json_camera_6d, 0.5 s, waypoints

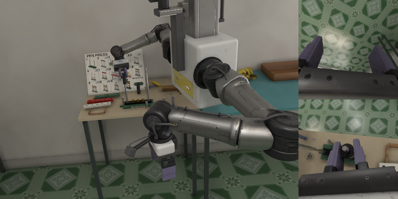R -158 -152 1786, 28 87 -41, -95 20 -23, 22. L 41 202 886, 8 89 45, -30 -41 86, 94. Base. Camera 1628, -8 -89 -45
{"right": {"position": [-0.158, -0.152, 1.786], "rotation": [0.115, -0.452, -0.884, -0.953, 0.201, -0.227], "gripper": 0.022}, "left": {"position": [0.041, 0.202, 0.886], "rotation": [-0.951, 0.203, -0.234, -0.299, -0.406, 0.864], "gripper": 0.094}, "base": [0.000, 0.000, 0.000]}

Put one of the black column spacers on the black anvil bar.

{"right": {"position": [-0.149, -0.056, 1.835], "rotation": [0.117, -0.446, -0.887, -0.954, 0.199, -0.226], "gripper": 0.001}, "left": {"position": [0.041, 0.202, 0.886], "rotation": [-0.951, 0.202, -0.234, -0.299, -0.406, 0.863], "gripper": 0.094}, "base": [0.000, 0.000, 0.000]}
